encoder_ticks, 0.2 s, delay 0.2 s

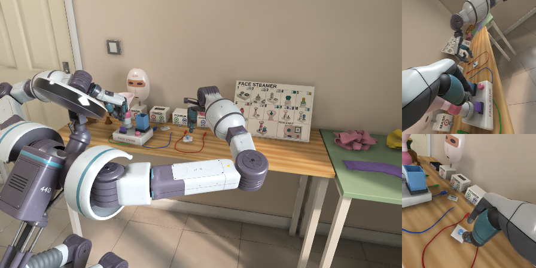R joints 133 56 -71 108 95 -68 16, 773 -151 81, -8 15 -98, 76 64 3, 14, tips 21 33 153, 23 82 154, 8 54 93. L joints -28 113 105 142 86 -65 25, 570 123 143, 32 1 -95, -58 79 -19, 0, tips 16 -51 152, 26 -62 154, 9 -55 80. Torso joints 145. Base. Camera -417 -834 722, 79 41 -44, 47 -88 3
3560,2680,1243,3273,3131,1274,2230,14,21,33,153,23,82,154,8,54,93,1730,3331,3239,3667,3029,1303,2336,0,16,-51,152,26,-62,154,9,-55,80,145,0,0,2048

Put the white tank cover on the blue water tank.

3546,2682,1238,3279,3124,1290,2230,15,21,33,153,23,83,155,9,54,93,1756,3187,3271,3663,3189,1240,2260,0,20,-51,152,27,-63,154,9,-56,80,145,0,0,2048
